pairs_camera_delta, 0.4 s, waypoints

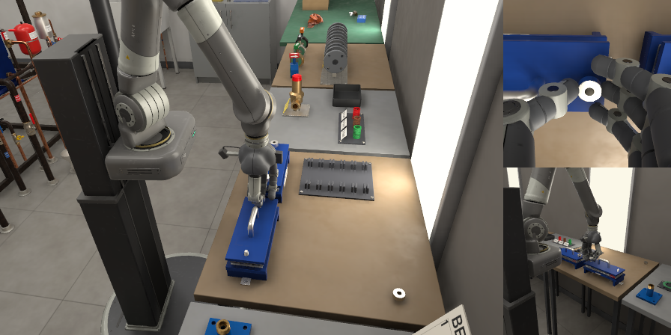R 23 79 1101, 6 81 58, 23 -57 79, 22, tips 0 -21 174, 30 13 175, 0 24 178, -30 14 176. Base. Camera 1647, -5 -82 -58

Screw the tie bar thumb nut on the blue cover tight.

position x=-1 y=-1 z=+1 rotation rx=+2.2 ry=+38.5 rz=+27.2 grip=-14 thumb thumb_x=+0 thumb_y=+2 thumb_z=+0 index index_x=+0 index_y=+4 index_z=+1 middle middle_x=+0 middle_y=-8 middle_z=-2 ring ring_x=+0 ring_y=+5 ring_z=+2 | base forward=+0 left=+0 turn_left=+0.0
